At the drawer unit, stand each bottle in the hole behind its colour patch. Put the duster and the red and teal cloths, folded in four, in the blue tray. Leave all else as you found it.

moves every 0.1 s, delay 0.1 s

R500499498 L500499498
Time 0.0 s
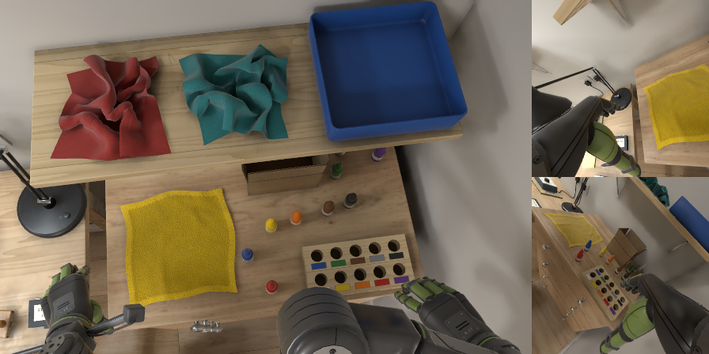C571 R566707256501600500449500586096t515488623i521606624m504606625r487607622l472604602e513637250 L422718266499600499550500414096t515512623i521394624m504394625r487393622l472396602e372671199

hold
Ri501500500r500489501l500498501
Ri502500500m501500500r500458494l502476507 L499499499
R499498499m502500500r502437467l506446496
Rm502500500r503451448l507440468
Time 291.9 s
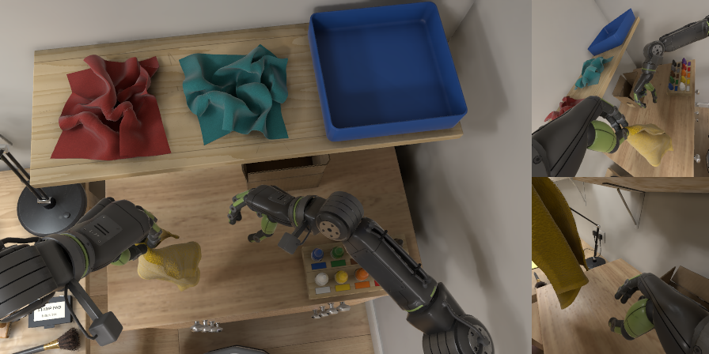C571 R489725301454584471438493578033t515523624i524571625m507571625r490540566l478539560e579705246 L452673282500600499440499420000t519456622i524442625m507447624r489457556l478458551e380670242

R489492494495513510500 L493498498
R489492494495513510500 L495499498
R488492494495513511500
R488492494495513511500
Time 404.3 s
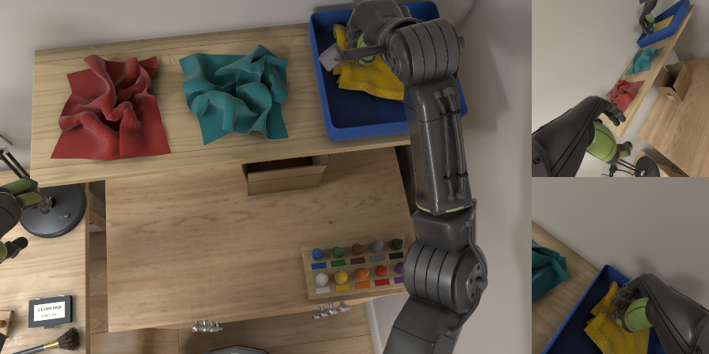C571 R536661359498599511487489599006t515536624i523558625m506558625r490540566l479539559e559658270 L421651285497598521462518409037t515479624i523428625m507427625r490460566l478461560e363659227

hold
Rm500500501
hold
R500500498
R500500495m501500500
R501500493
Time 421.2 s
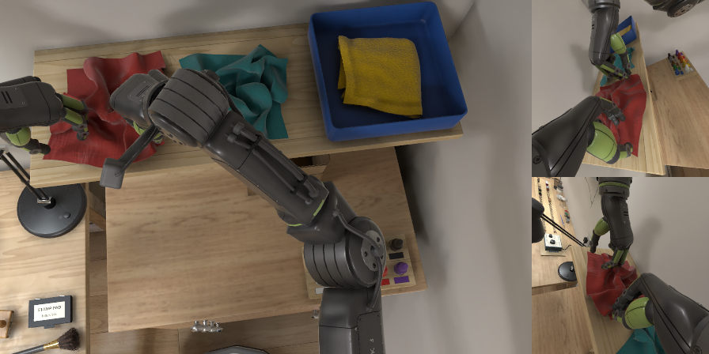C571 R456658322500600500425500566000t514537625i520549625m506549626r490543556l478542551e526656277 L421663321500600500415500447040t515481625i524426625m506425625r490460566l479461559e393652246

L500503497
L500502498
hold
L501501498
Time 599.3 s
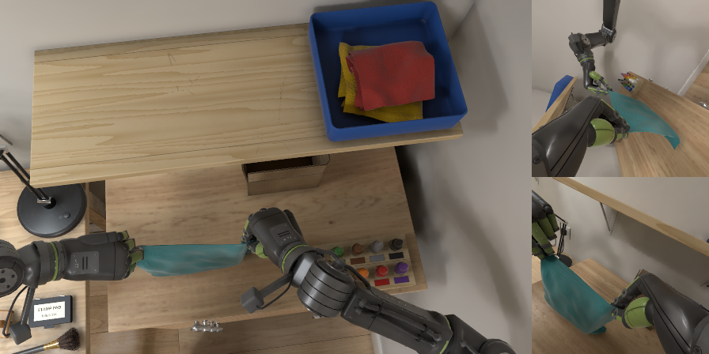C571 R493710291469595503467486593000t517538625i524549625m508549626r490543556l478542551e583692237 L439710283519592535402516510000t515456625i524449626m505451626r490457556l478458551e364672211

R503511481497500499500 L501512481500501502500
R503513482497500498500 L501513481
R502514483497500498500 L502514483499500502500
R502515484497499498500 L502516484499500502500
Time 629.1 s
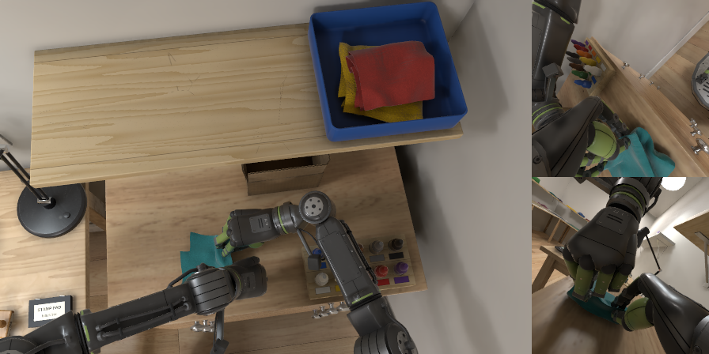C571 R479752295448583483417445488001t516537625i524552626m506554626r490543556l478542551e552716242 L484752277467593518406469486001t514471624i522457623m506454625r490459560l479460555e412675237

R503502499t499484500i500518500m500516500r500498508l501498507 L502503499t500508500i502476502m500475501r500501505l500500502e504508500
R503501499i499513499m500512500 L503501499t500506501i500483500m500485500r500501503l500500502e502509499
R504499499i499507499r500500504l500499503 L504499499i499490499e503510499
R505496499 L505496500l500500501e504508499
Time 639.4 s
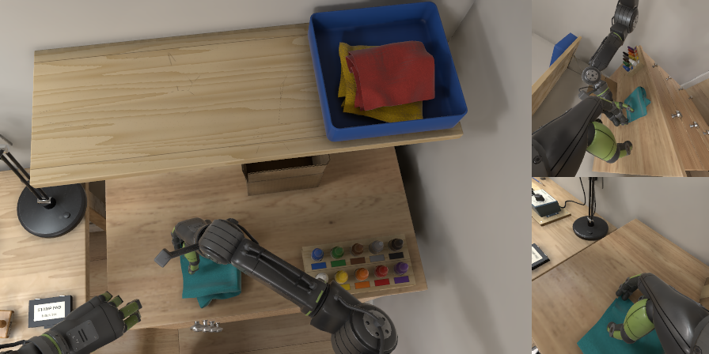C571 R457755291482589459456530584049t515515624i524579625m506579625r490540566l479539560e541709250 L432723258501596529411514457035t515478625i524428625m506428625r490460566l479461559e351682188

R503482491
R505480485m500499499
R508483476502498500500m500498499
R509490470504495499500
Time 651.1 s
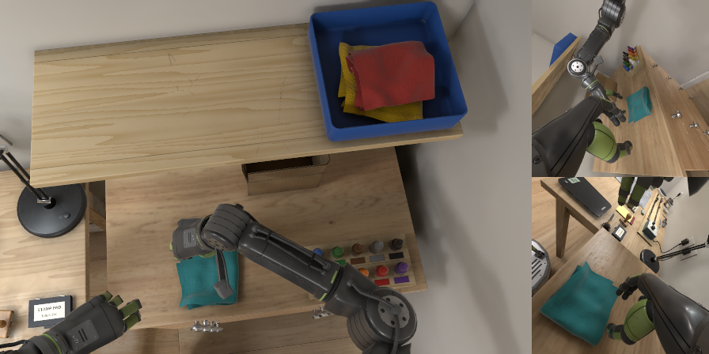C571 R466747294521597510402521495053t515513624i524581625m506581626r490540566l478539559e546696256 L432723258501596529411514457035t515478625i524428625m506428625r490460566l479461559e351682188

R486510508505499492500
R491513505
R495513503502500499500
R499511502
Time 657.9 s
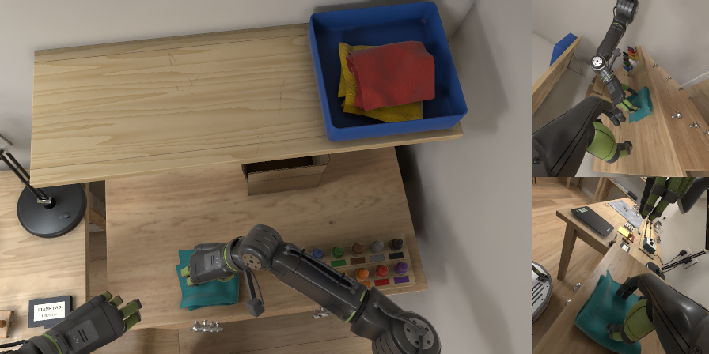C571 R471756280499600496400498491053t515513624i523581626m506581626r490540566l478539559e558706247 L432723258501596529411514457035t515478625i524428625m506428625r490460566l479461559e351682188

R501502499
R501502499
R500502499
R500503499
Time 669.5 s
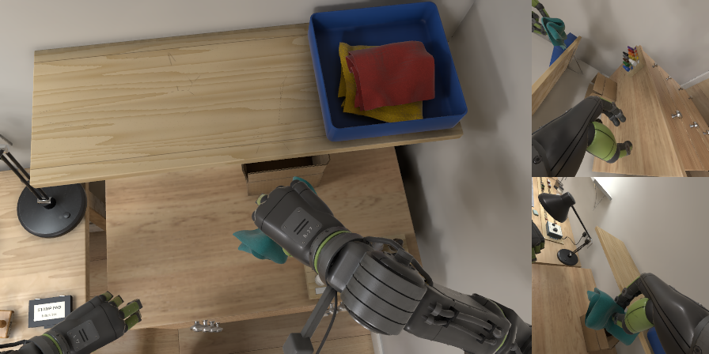C571 R504657289495596528426478564003t512533624i523550626m506552626r490543556l478542551e580664245 L433724258501596529411514457035t515478625i524428625m506428625r490460566l479461559e351682188

R520465504504510504500
R519467506504510503500
R520468508504511503500
R519473512503510504500
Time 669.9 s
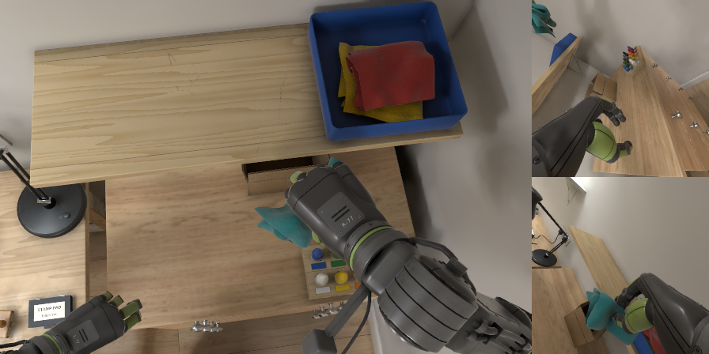C571 R512642292495594534439470573003t512533624i523550626m506552626r490543556l478542551e580658244 L433723258501596529411514457035t515478625i524428625m506428625r490460566l479461559e351682188

R520478517503510504500
R521485522502509503500
R522489526502509503500
R522491529502508504500
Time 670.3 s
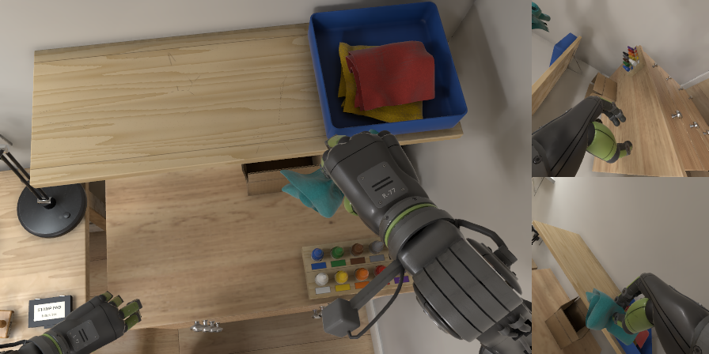C571 R521632300495592538452465580003t512533624i523550626m506552626r490543556l478542551e580654244 L432723258501596529411514457035t515478625i524428625m506428625r490460566l479461559e351681188

R523492531502508504500
R523493531502509504500
R522493531502509504500
R520494531502509504500
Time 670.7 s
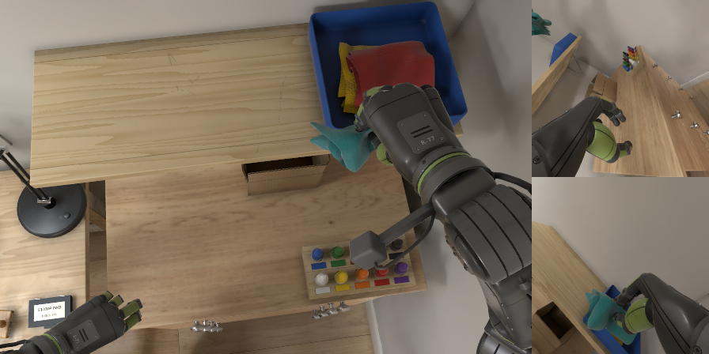C571 R531629314494591540465461585003t512533624i523550626m506552626r490543556l478542551e579654245 L433723258501596529411514457035t515478625i524428625m506428625r490460566l479461559e351681188

R519495531502508503500
R516498533502507503500e491496505
R513500534502506502500e489495506
R510503535501505502500
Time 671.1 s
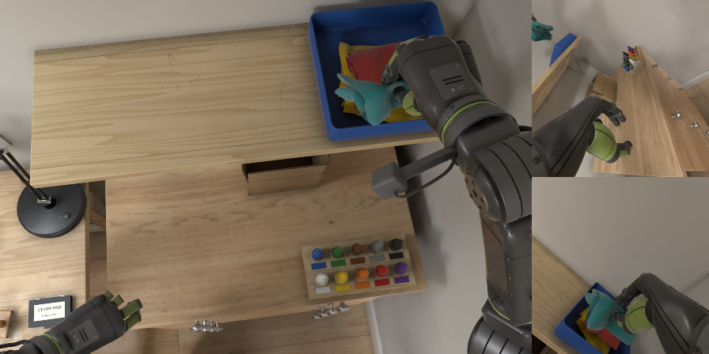C571 R539628328494590542477458588002t512533624i523550625m506552626r490543556l478542551e576652247 L433723258501596529411514457035t515478625i524428625m506428625r490460566l479461559e351682188

R507504536501504502500
R505506535501503501500
R505505532501503501500
R504503527501503501500
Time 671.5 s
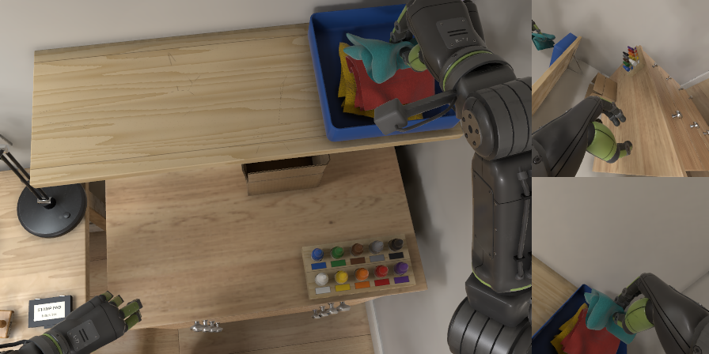C571 R543631344494590543483457589002t511533624i523550625m506553626r490543556l478542551e568650251 L433723258501596529411514457035t515478625i524428625m506428625r490460566l479461559e351682188

R503502520501502501500
R502501513501502501500
R501500507
R500499503
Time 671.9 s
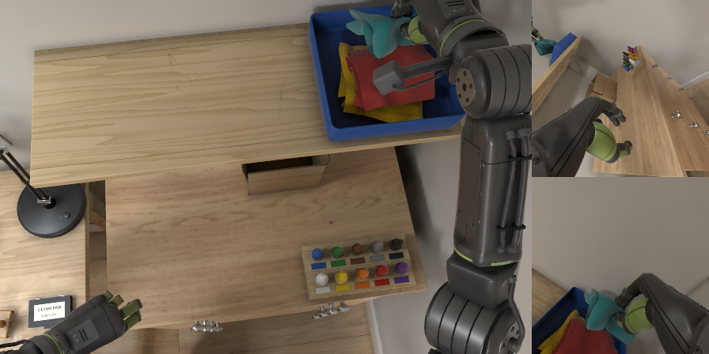C571 R545633354494590543487457589002t511533624i523550625m506553626r490543556l478542551e561646254 L432723258501596529411514457035t515478625i524428625m506428625r490460566l479461559e351682188

R500499500
hold
hold
hold
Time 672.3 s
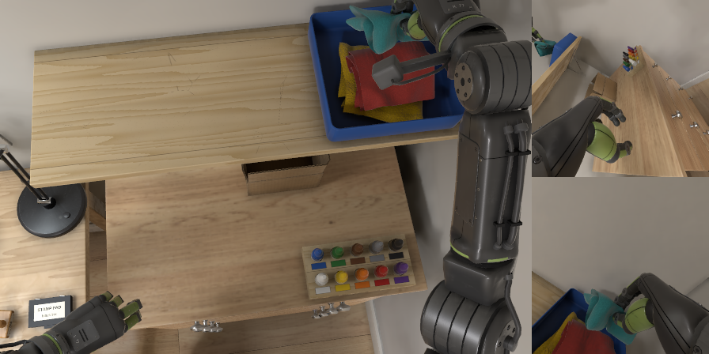C571 R545633356494590544488456589002t511533624i523550625m506553626r490543556l478542551e560646254 L433723258501596529411514457035t515478625i524428625m506428625r490460566l479461559e351682188

hold
R499498498
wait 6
R499499497
R499499494 B503500500
R501499491 B506499500
R501499490 B509499500
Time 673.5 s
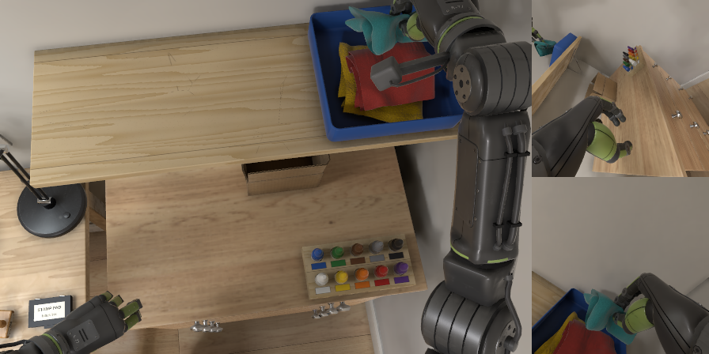C571 R545632355494590544487456589002t511533624i523550625m506553626r490543556l478542551e560647254 L432723258501596529411514457035t515478625i524428625m506428625r490460566l479461559e351682188

R501500489 B511499500
R502499486 B513499500
R502499485 B514499500
R502498483 B514499500
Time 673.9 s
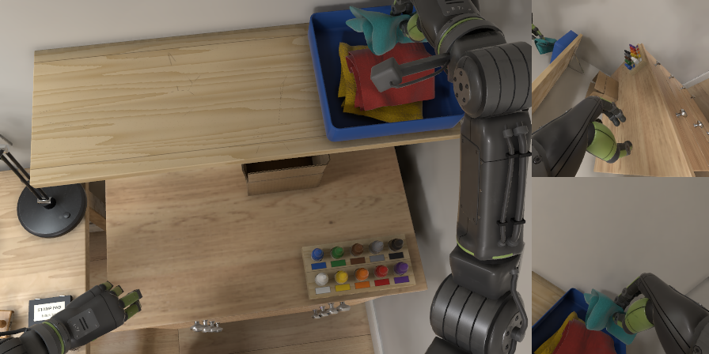C571 R545633355495590544488456589002t511533624i523550625m506553626r490543556l478542551e564650257 L432724263501596529411514457035t515478625i524428625m506428625r490460566l479461559e350682193

R501498484 B514499500
R501498485 B513499500
R501499488 B510499500
R500499490e506499497 B508499500
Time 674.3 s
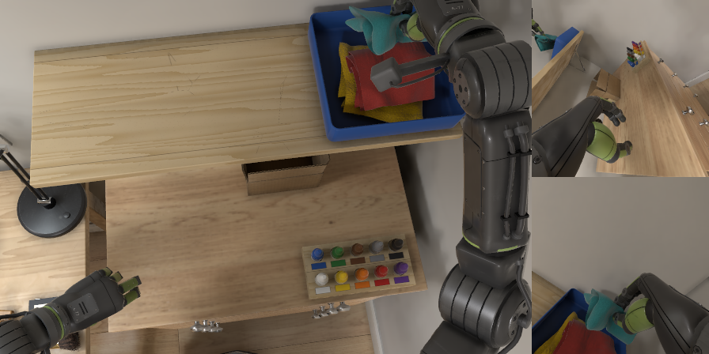C571 R545632355494590544488456589002t511533624i523550625m506553626r490543556l478542551e569652261 L431723269501596529411514457035t515478625i524428625m506428625r490460566l479461559e349682199

R501498492 B505499500
hold
hold
hold
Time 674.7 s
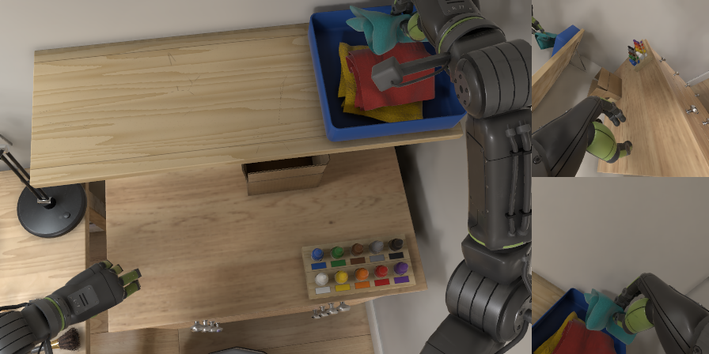C571 R545633355494590544488456589002t511533624i523550625m506553626r490543556l478542551e571653262 L431723271501596529411514457035t515478625i524428625m506428625r490460566l479461559e349682201

hold
hold
hold
hold
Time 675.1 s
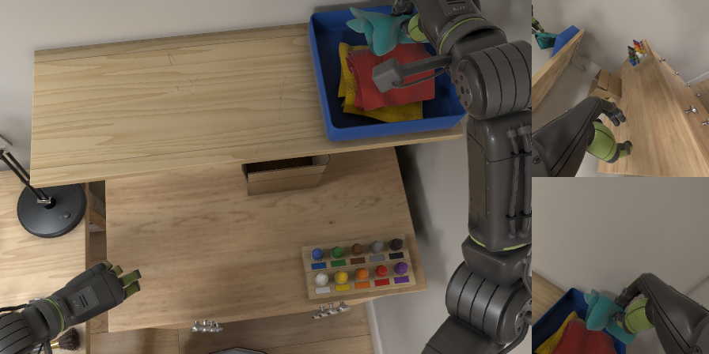C571 R545632355494590544488456589002t511533624i523550625m506553626r490543556l478542551e571653262 L431723271501596529411514457035t515478625i524428625m506428625r490460566l479461559e349682201

hold
hold
hold
hold
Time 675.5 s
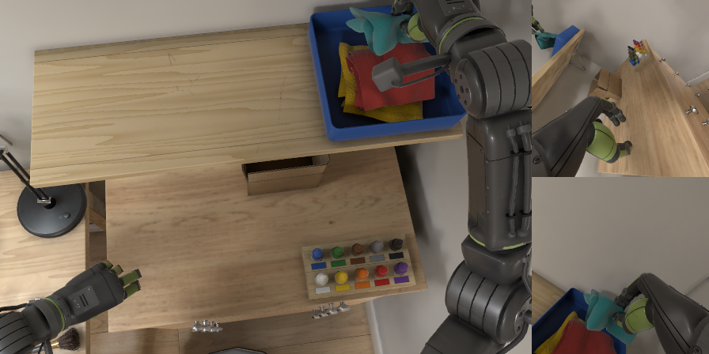C571 R545632355494590544488456589002t511533624i523550625m506553626r490543556l478542551e571653262 L431723271501596529411514457035t515478625i524428625m506428625r490460566l479461559e349682201

R499500500499500500500
R499501501497500500500
R499502501495500499500
R500503502494500499500
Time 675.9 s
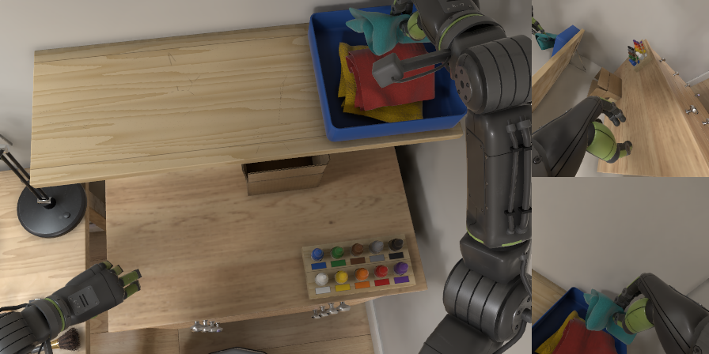C571 R545633356494591541488459590002t511533624i523550625m506552626r490543556l478542551e570652262 L431723271501596529411514457035t515478625i524428625m506428625r490460566l479461559e349682201

R500504504492500499500
R499505505490501499500
R499506505490501498500
R499505504491500498500
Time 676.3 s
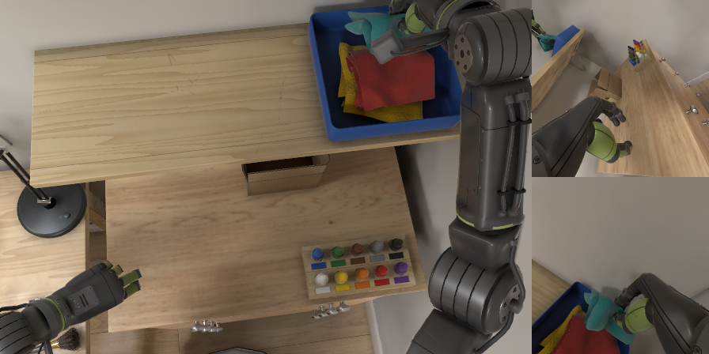C571 R545636358496596528487471595002t511533624i523550625m506552626r490543556l478542551e563647265 L431723271501596529411514457035t515478625i524428625m506428625r490460566l479461559e349682201

R499504503492500499500
R500503502493500499500
R500502500496501499500
R499501499498501499500
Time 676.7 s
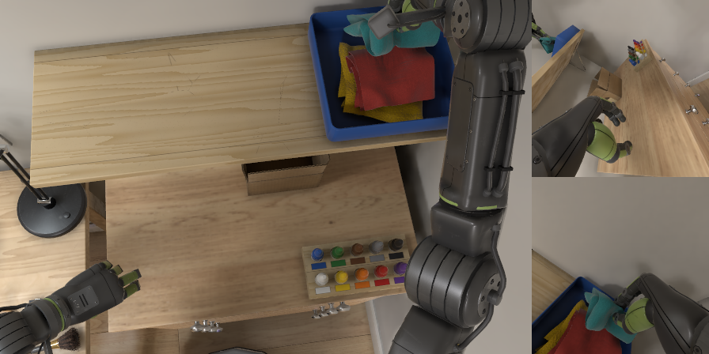C571 R545638359497599517487483598002t512533624i523550625m506552626r490543556l478542551e554639266 L431723271501596529411514457035t515478625i524428625m506428625r490460566l479461559e349682201

hold
hold
hold
hold
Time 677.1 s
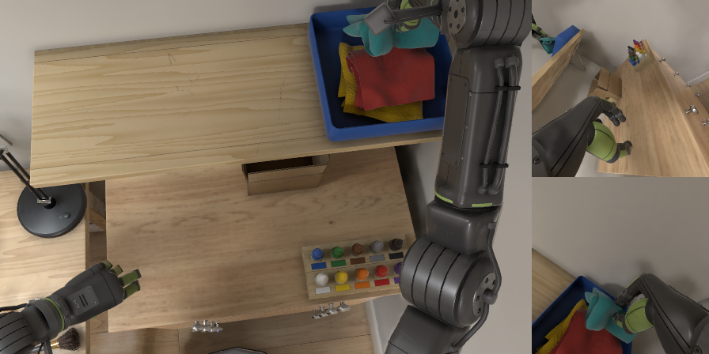C571 R545639359498599516487484598002t512533624i523550625m506552626r490543556l478542551e552638266 L431723271501596529411514457035t515478625i524428625m506428625r490460566l479461559e349682201

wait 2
R500499498
R500500498
R500501498499500500500
R500503498
R500505498499500500500
R501508497498500500500
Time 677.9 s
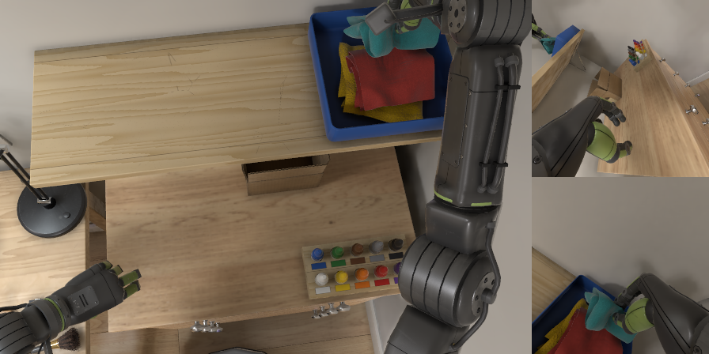C571 R545640359498599515487485598002t512533624i523550625m506552626r490543556l478542551e552638266 L431723271501596529411514457035t515478625i524428625m506428625r490460566l479461559e349682201

R501509497498499500500
R500508495498499500500
R500507492498500500500
R501506490497500500500
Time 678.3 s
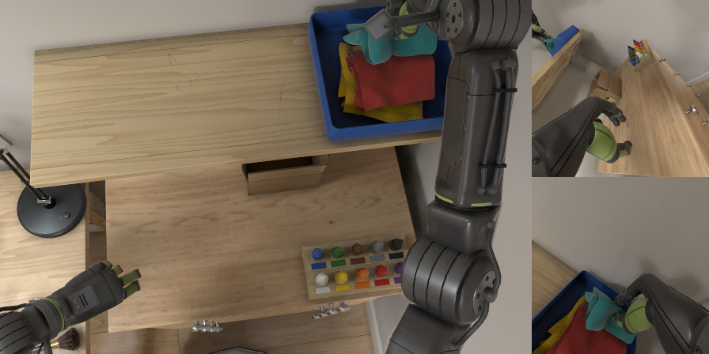C571 R546644359498599512486488598002t512533624i523550625m506552626r490543556l478542551e554641267 L431723271501596529411514457035t515478625i524428625m506428625r490460566l479461559e349682201

R502504489497500500500
R501503488498500500500
R501503488498500500500
R501502489498500500500
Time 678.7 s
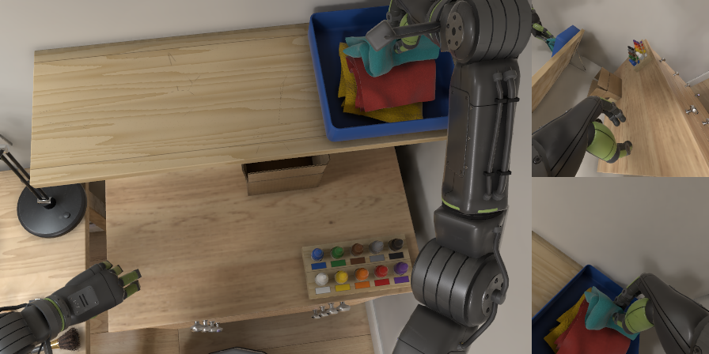C571 R546646355498600509487491599002t512533624i523550625m506552626r490543556l478542551e558645266 L431723271501596529411514457035t515478625i524428625m506428625r490460566l479461559e349682201

R501500489498500500500
R500500490
R500500492499500500500
R500500494
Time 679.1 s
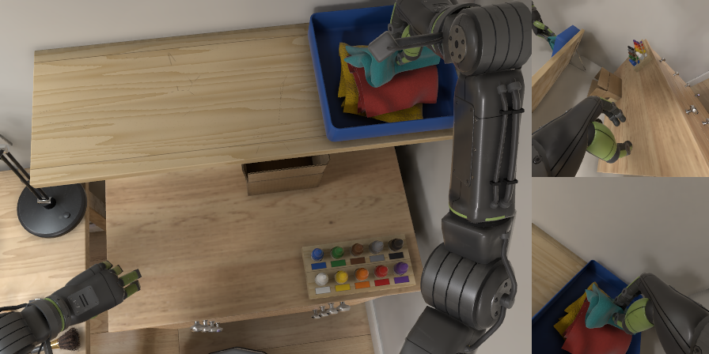C571 R547647351499600506487494599002t512533624i523550625m506552626r490543556l478542551e562647266 L431723271501596529411514457035t515478625i524428625m506428625r490460566l479461559e349682201

R500499496499500500500
hold
R499499498
hold
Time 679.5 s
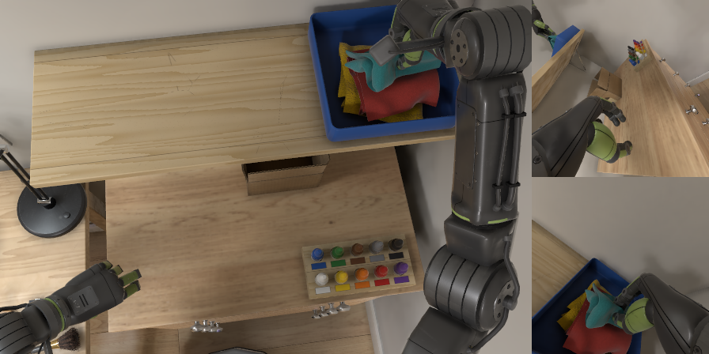C571 R547647349499600505487495599002t512533624i523550625m506552626r490543556l478542551e562647265 L431723271501596529411514457035t515478625i524428625m506428625r490460566l479461559e349682201

hold
hold
R500498499
R499498500500499499500
R498499502499499499500
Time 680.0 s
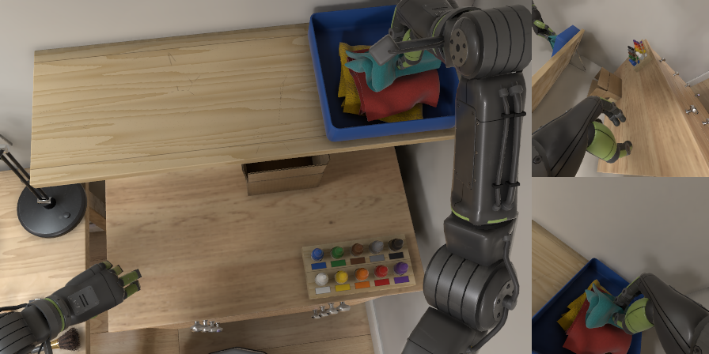C571 R547647350499600505486495599002t512533624i523550625m506552626r490543556l478542551e562647265 L431723271501596529411514457035t515478625i524428625m506428625r490460566l479461559e349682201

R498499503499499500500
R499498504498498500500
R499498504498498499500
R498498504499498499500
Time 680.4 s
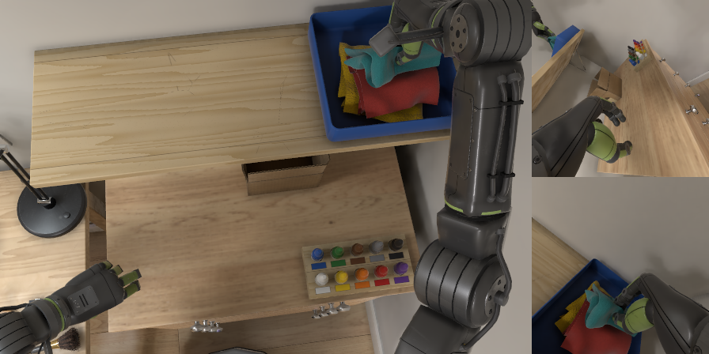C571 R547647352499600502484498599002t512533624i523550625m506552626r490543556l478542551e558644266 L431723271501596529411514457035t515478625i524428625m506428625r490460566l479461559e349682201

R499499503499498499500
hold
R499499499
R500499499
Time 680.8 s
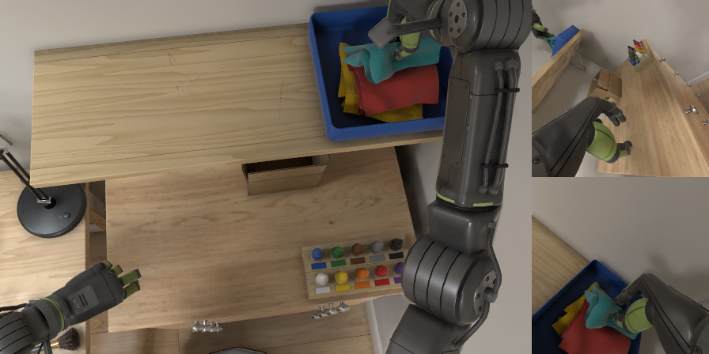C571 R546647353500600501482499598002t512533624i523550625m506552626r490543556l478542551e553640267 L431723271501596529411514457035t515478625i524428625m506428625r490460566l479461559e349682201

hold
hold
hold
R499500497t504512496i499495498m500495497r500500501l500500501
Rt504501499i501508501m500507500r501498503l501498504
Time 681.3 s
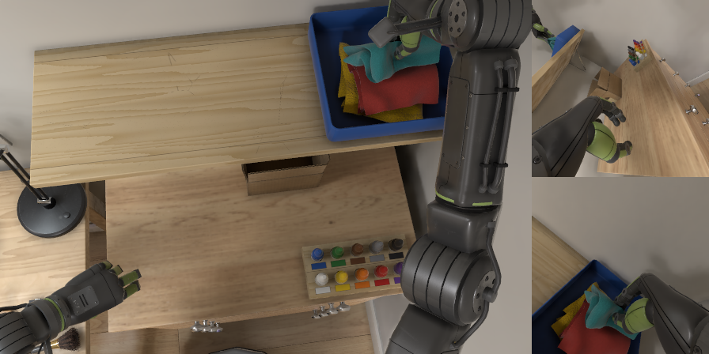C571 R546647353500600501482499598002t512533624i523550625m506552626r490543556l478542551e553640267 L431723271501596529411514457035t515478625i524428625m506428625r490460566l479461559e349682201

R500501496t503488500i501519501m500518500r500499505l501498506
R500501496t502483501i501527501m500521500r500499505l501498506
R501500496i500518499m500517500l500499504
R500498497i499509499r500500502l500499503
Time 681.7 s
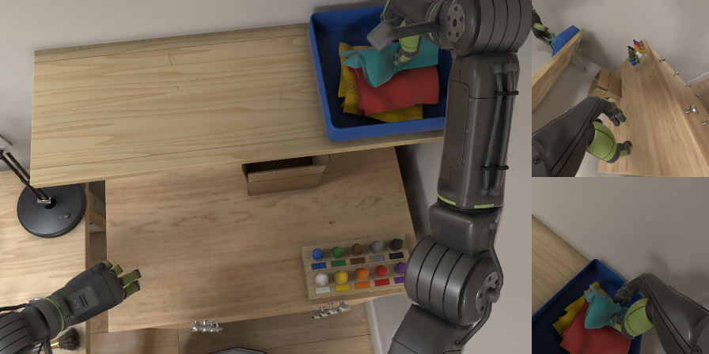C571 R546648353500600501482499598029t515524624i524568627m506569626r490541561l479540556e555642267 L431723271501596529411514457035t515478625i524428625m506428625r490460566l479461559e349682201

R499496497m500503500r500500502l500500502
R499494496r500500502
R499492496r500500502
R500491497
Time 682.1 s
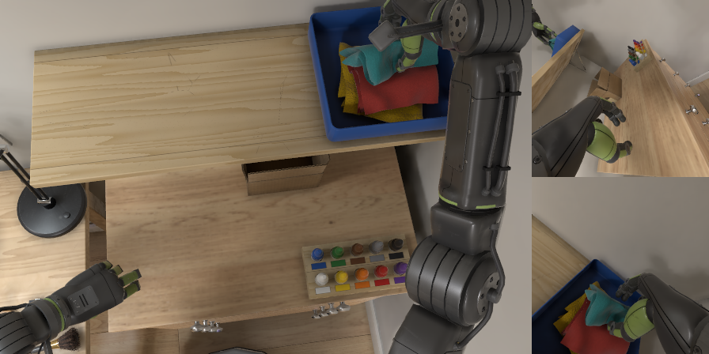C571 R547647352500600501482499598045t515517625i523576626m506577625r490541564l478539559e555641267 L431723271501596529411514457035t515478625i524428625m506428625r490460566l479461559e349682201

R501489497502500500500r500499501
R502488495505500501500r500499501
R503489495507500501500
R505489495506500501500
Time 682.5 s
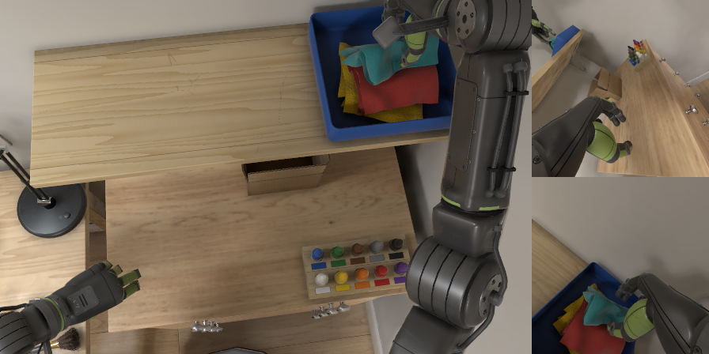C571 R547643352500600504482496598045t515517625i523576626m506577625r490540566l478539560e555640266 L431723271501596529411514457035t515478625i524428625m506428625r490460566l479461559e349682201

R505488495506500501500
R505487494506500501500
R506487493505499501500
R508486493504499501500
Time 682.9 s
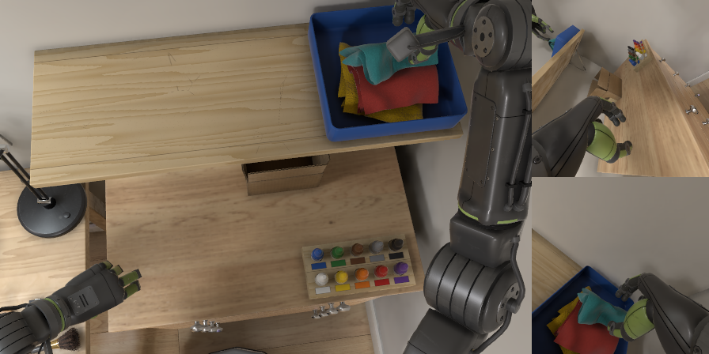C571 R549638350499599513482487597045t515517625i523576626m506577625r490540566l478539560e561643265 L431723271501596529411514457035t515478625i524428625m506428625r490460566l479461559e349682201

R509486493503500500500
R509486493503500500500
R508488493
R506490494502500501500
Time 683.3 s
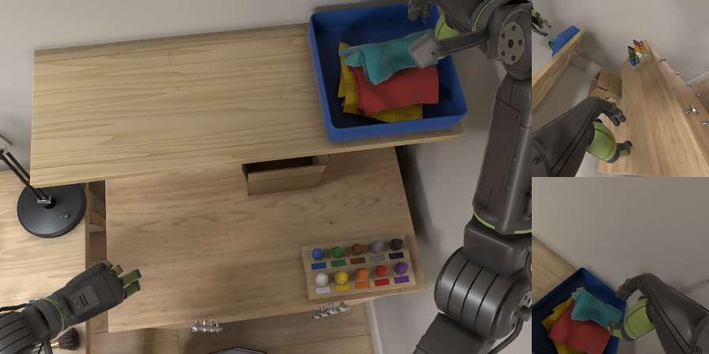C571 R553633348498598518481481596045t515517625i523576626m506577625r490540566l478539560e564642263 L431723271501596529411514457035t515478625i524428625m506428625r490460566l479461559e349682201

R504493496
R502496497
R500497498
hold
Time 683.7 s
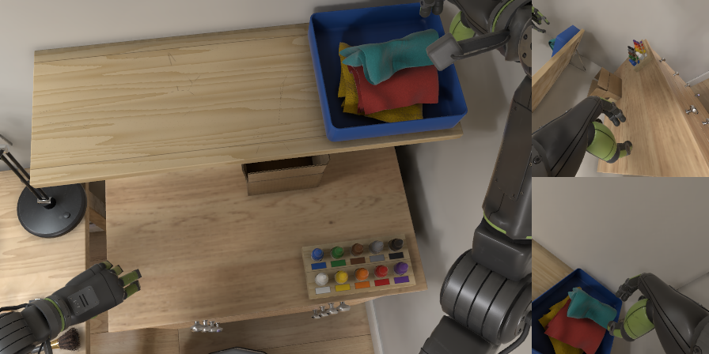C571 R555630347497598520482480596045t515517625i523576626m506577625r490540566l478539560e564641262 L431723271501596529411514457035t515478625i524428625m506428625r490460566l479461559e349682201

hold
hold
R499501498t500506500i500494500m500495500
R498504498499501499500
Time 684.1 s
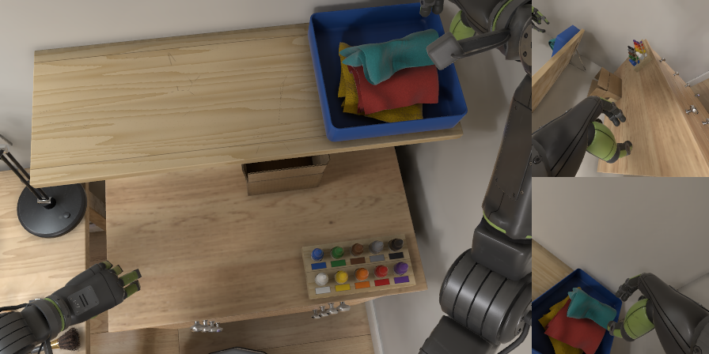C571 R555630347497598520482480596044t515517625i523576626m506577626r490540566l478539560e564640262 L431723271501596529411514457035t515478625i524428625m506428625r490460566l479461559e349682201

R497506498498501499500t500506500i500494500m500495500e501500500
R496508499497501500500t500506500i500495500m500495500
R495511499496502500500t500502499i500498499m500499499
R493515499495502500500t501506498i500496499m500497499r500500499l501500499
